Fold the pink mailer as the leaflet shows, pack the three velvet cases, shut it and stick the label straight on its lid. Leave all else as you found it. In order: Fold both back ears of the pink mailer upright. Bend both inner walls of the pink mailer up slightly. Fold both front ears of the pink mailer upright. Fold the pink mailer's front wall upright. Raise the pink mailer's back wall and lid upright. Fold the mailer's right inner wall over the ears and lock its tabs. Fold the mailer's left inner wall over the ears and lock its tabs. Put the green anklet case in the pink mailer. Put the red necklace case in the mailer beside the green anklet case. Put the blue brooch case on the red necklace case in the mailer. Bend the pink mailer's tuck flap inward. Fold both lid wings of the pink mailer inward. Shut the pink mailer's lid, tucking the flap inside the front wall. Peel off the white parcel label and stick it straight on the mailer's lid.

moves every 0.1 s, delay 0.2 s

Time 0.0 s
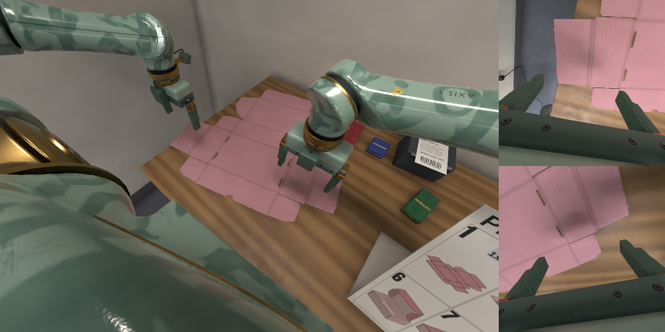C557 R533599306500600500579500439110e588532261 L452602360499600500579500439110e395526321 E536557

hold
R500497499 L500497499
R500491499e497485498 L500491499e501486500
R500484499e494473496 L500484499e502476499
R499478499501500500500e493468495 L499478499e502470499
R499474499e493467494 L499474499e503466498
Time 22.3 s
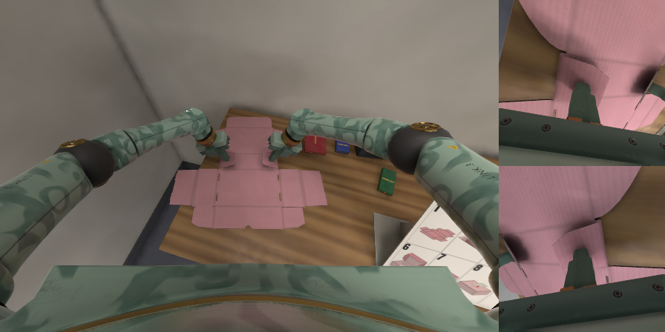C557 R525655355463593501593537497000e579570301 L478655357537593499593463497000e424577301 E500557

R547485492499500490500 L452486492500500511500
R545495482499500489500 L454495483499500511500
R543502473500500489500 L457502475499500511500
R541505469500500489500 L458506470500500511500
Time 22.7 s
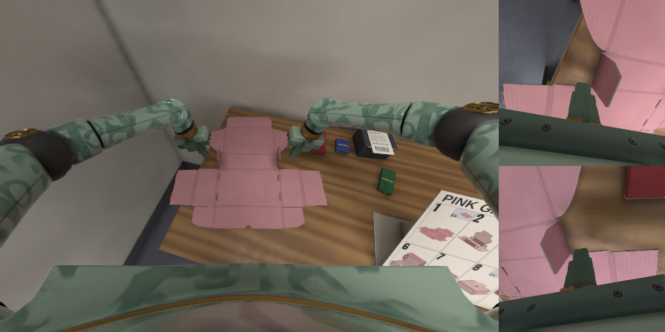C557 R545648353478597501597522497000e592559301 L458648355522598500598478497000e409569300 E500557

R540506468499500489500 L459507469500500510500
R539507468499500490500 L460507469500500509500
R538508469499500491500 L461508470500500509500
R534512472e519497486 L466512473
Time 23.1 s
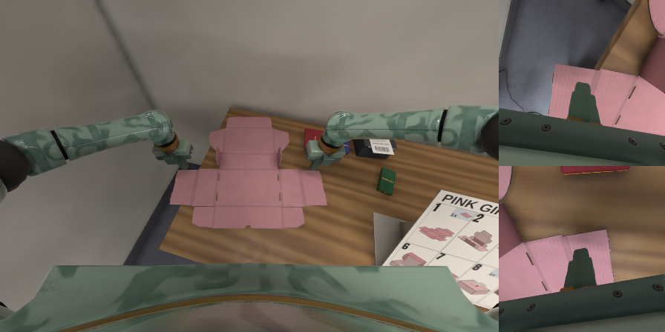C557 R562650339494600501600506497000e605554295 L440650343506600501600494497000e395566293 E500557

R527516477 L473516478499500502500
R516518486 L484518487
R506518494 L494518495
R501513499 L499514499
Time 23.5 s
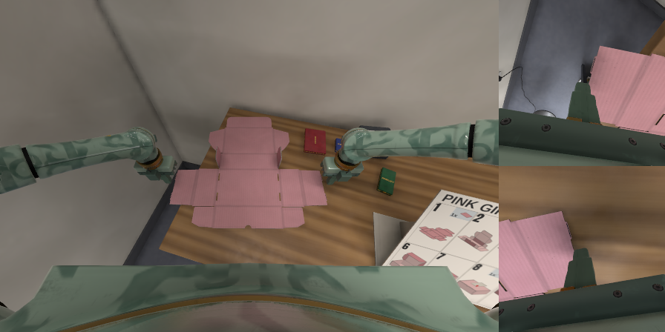C557 R575656328500600500600500497000e613553289 L426656333499600501600501497000e386566285 E500557

R499508500 L501509499
R499505500 L501505499
R500505499 L500504500
L500502500
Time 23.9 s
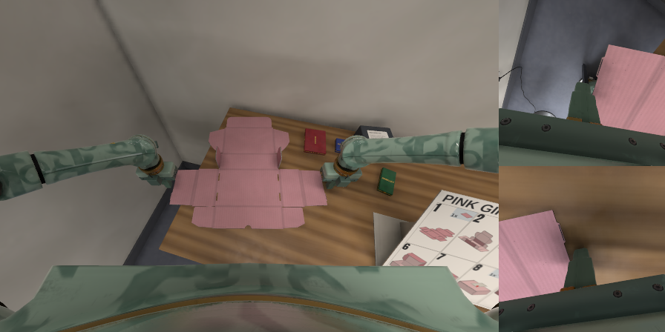C557 R576661327500600500600500497000e613557288 L425662332500600500600501497000e387569284 E500557

hold
hold
R500501499
R499499499 L501499500
R495499500 L504498499
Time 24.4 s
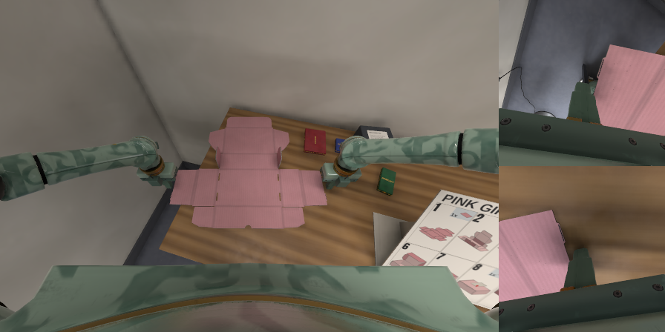C557 R576662327500600500600500497000e612557288 L425663332499600500600501497000e387569284 E500557

R491499501 L506498497
R491500500 L506499498
R494499500 L505499499
R497496500 L503495499
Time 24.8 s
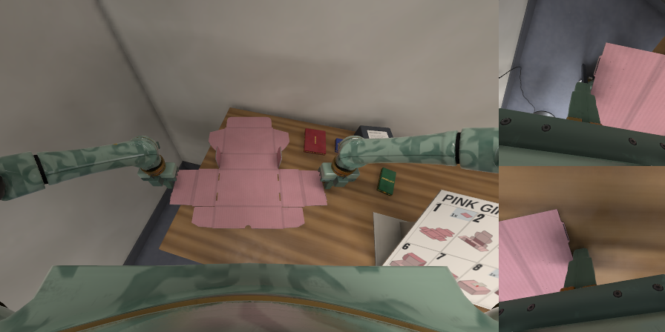C557 R574661327500600500600500497000e611557289 L427662331499600500600501497000e387569284 E500557

R496492500 L503490499
R494485499 L505484499
R491478499500500500500 L508478500e496488503
R488476500500500499500 L512477500500500500500e499487506
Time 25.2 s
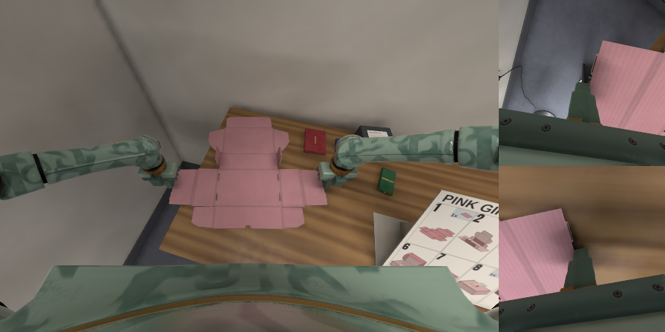C557 R573660327501600500600499497000e611557289 L427660331499600500600501497000e387568284 E500557

R484478500500500497500 L516478499500500503500
R481480500500500490500 L519480499500500510500
R478482500500500484500 L522483499500500517500
R476485501500500481500e457494528 L524486499500500519500
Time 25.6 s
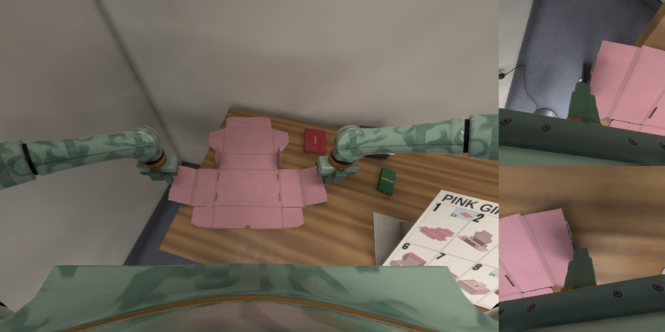C557 R569651328505600500600495497000e611551291 L431651331495600501600505497000e386563287 E500557

R476488502500500482500e456499524 L524489500500500518500
R486491502501499490500 L513492500500500511500
R497493499501499498500 L503493498
R499495487500500504500 L501495487500500496500
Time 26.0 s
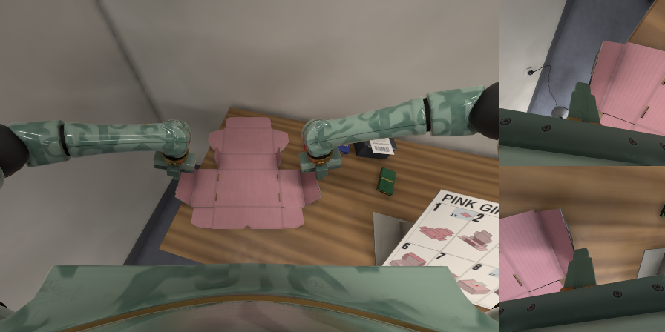C557 R561643328533595498594467497000e595547303 L440643331468595501595532498000e400561299 E500557

R495498474500500508500 L504497474500500491500
R492500462501500512500 L507500462500500488500
R490502455500500514500 L509502456500500486500
R489511457500500515500 L510511456500500485500
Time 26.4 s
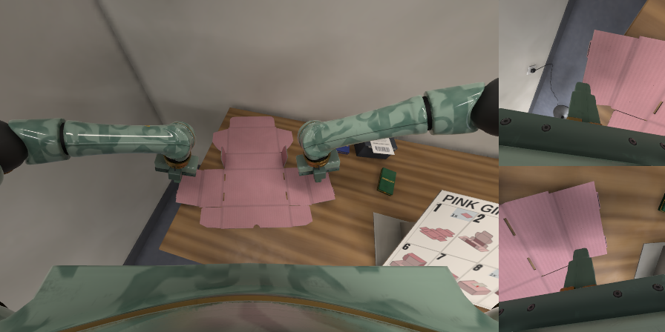C557 R558641322529596499596471497000e597546301 L441641325471596501596529498000e397559297 E500557

R490522463500500515500 L510521462499500485500
R493531475500500512500 L508530476499500488500
R495535488500500508500 L505535489500500492500
R497531496 L503531496500500496500
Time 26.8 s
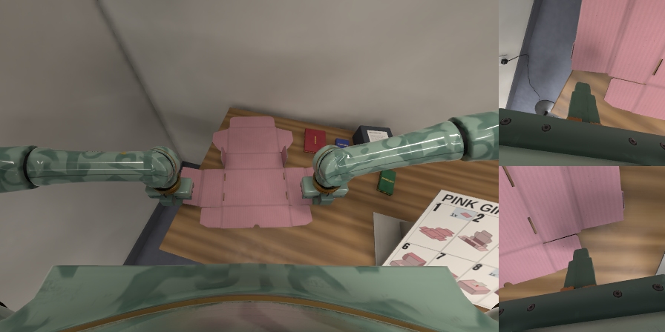C557 R554646304508600500600492497000e609551293 L445646307492600501600508497000e386564286 E500557

R498523499 L502522499
R499514500 L501514500
R499508500500500501500 L501509500
R500506500 L501506500
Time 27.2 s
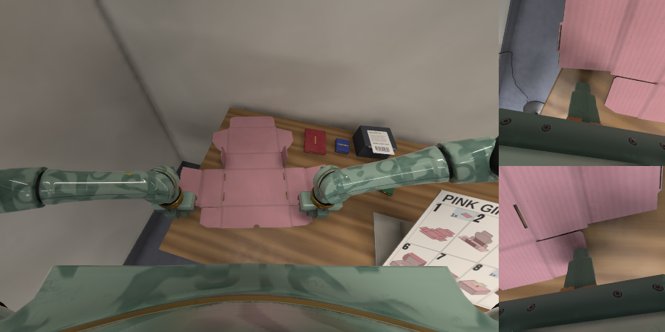C557 R552659301501600500600499497000e609561290 L447659303499600500600501497000e387571283 E500557

R500506500 L501504500
L500503501
hold
hold
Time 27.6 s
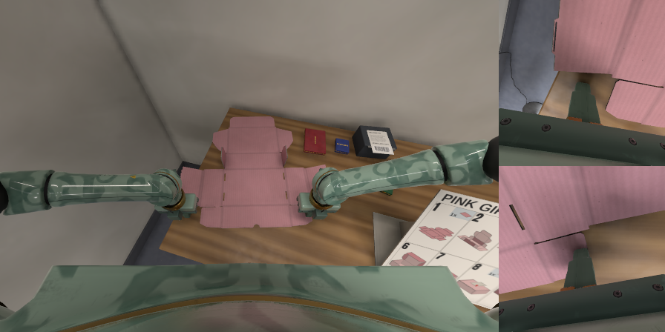C557 R552661301500600500600500497000e609562290 L447662304499600501600501497000e388572283 E500557

R500502500 L500499500
R501498500 L501494500
R507492501500498500500 L506489499500498499500
R513488502500497500500 L511488497500497499500
R516495502 L514496497500498500500
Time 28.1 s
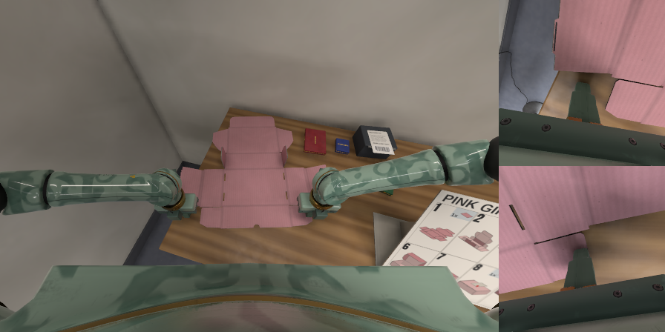C557 R552660301500600500600500497000e609562290 L447661303499600500600501497000e388572283 E500557

R515504502 L514504498
R509508502 L509508499
R502508500 L503508499
R499507499 L500508499
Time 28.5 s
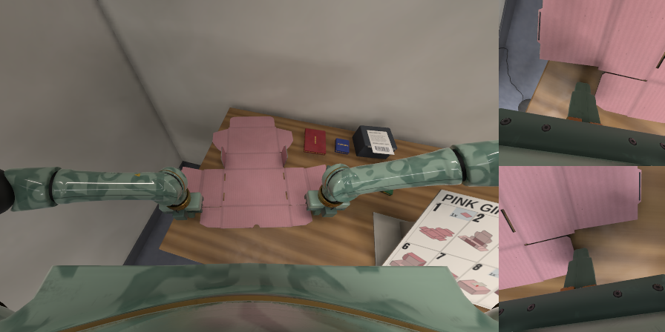C557 R558659302500600500600500500000e613559287 L453659303500600500600500500000e390573285 E500557

R499506500 L500506500
hold
L500504500
hold
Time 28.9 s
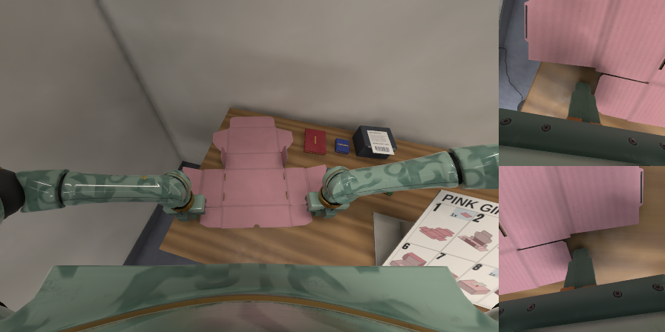C557 R559662302500600500600500499000e613561287 L454662303500600500600500500000e392575285 E500557

hold
R500501500 L500502500
R499499500 L501500500
R496499501 L504500500
R493499501 L508500501
